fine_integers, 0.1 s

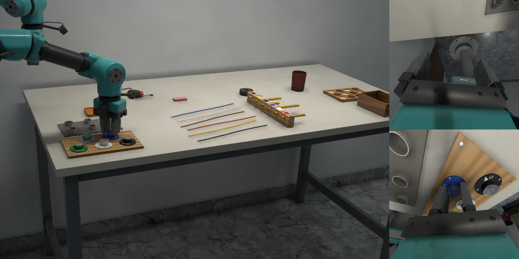R 795 45 38, 0 0 -100, 83 -55 0, 27. L 538 282 215, 0 0 -100, 0 -100 0, 94. Camera 833 -1523 674, 14 92 -38, 99 -14 4
79458,4496,3796,27673,14830,-37,2738,53773,28217,21459,31410,-3,6,9400

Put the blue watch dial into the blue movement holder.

79459,4495,3696,27671,14842,-35,3838,53777,28214,21457,31410,-3,6,9400
